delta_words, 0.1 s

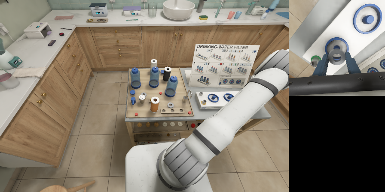R 680 611 494, -1 100 0, -77 -1 63, 40. Base. Camera 703, 0 80 61, 100 0 0

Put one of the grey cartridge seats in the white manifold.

R left 2 down 4 near 2 close 8 B500500500
